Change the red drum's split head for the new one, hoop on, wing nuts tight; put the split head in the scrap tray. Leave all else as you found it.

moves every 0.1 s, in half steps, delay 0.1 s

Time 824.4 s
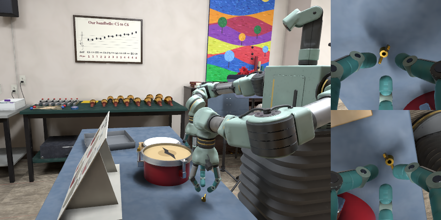C511 R538599523500600500582500443021t500481646i516509646m484509646e563531588 L536599435500600500410500456027t500522647i519489647m481489646e560532369

R420378450500554500500t500499501i502501501m498501501 L481366445500528500500
R402396439499566498500 L476382433500534500500
R387418428500576500500 L474400424500540500500
R379438422500582500500 L471418421500544500500
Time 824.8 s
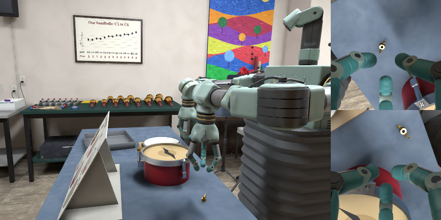C511 R527580517500600500565500424020t500481646i515509646m485509646e554524581 L533578428499600500405499468027t500522647i519489647m481489646e562516363

R374458419500586500500 L473436420500546500500
R371472416500588500500 L471452421500546500500
R370486414500588500500 L471464424500546500500
R370496412501586502500 L470476426500544500500
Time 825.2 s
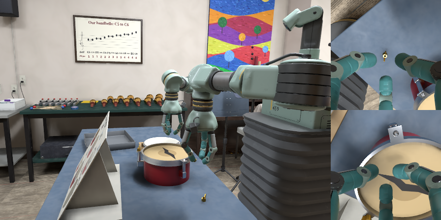C511 R506572505501600500524500403022t500481647i516509646m484509646e541523565 L528567416500600500400500492027t500522647i519489647m481489646e567506356

R372508410501584502500 L472488429500544500500
R379520412501582502500 L473498433500542500500
R399530426500570503500 L478510445500536500500
R423534442501554504500 L483518459498528501500
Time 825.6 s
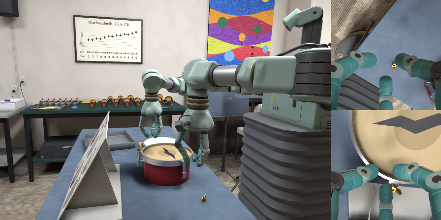C511 R485572491501600500478500402022t500481647i516509646m484509646e531523544 L523564404500600501401500516027t500522647i519489647m481489646e571502352

R454526466501534504500 L492516475498518501500
R478516484
L500502497
hold
